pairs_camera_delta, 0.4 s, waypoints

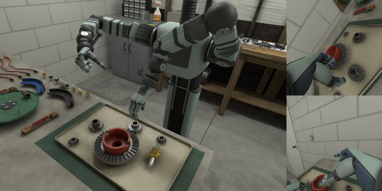R -179 -101 671, 67 72 -17, -48 24 -85, 55, tips 13 -7 104, 13 84 105, 5 37 63, -8 33 55. L -22 66 736, -5 83 55, 62 -41 67, 47, tips 13 -10 104, 18 -69 106, 4 -69 105, -10 -70 102. Base. Camera 572, 5 -83 -55

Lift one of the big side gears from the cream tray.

R: position x=+15 y=+39 z=+21 rotation rx=-11.1 ry=+4.0 rz=-11.9 grip=+1 thumb thumb_x=+0 thumb_y=+0 thumb_z=+0 index index_x=+0 index_y=+2 index_z=-1 middle middle_x=+0 middle_y=+0 middle_z=+0 ring ring_x=+0 ring_y=+0 ring_z=+0 | L: position x=-10 y=+20 z=+27 rotation rx=-0.1 ry=+0.0 rz=+0.3 grip=+1 thumb thumb_x=+0 thumb_y=+0 thumb_z=+0 index index_x=+0 index_y=+1 index_z=+0 middle middle_x=+0 middle_y=+0 middle_z=+0 ring ring_x=+0 ring_y=+0 ring_z=+0 | base forward=+0 left=+0 turn_left=+0.0
